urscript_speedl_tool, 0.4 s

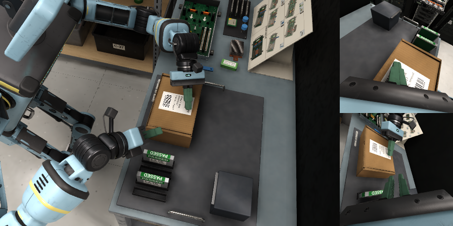R 5 750 393, 74 44 52, 57 -82 -12, 13. L 115 832 542, 10 68 -72, -99 1 -13, 0. Base. Camera 942, 5 85 52, 100 -6 0

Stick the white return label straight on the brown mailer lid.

speedl(in_tool([0.000, 0.000, -0.002, 0.00, 0.00, 0.00]), a=5) # right
rq_move(224) # right
speedl(in_tool([-0.039, -0.018, -0.039, 0.00, 0.00, 0.00]), a=5) # left
rq_move(254) # left
set_base([0.000, 0.000, 0.000])
